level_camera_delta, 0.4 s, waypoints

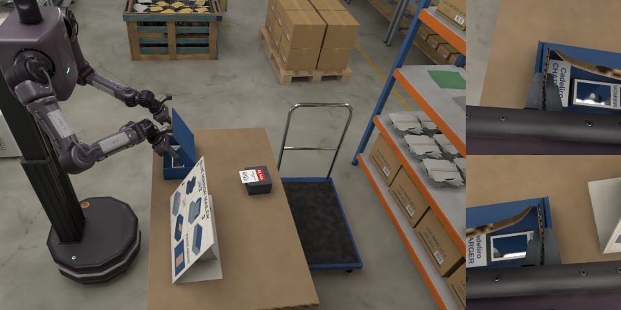R -191 1134 1157, 59 80 8, 10 2 -99, 2. L -221 1135 1375, 59 80 9, 18 -2 -98, 2. Base. Camera 1288, 5 69 72, 100 -6 0

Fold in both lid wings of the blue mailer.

R480537497506501462498 L481535496505499462498
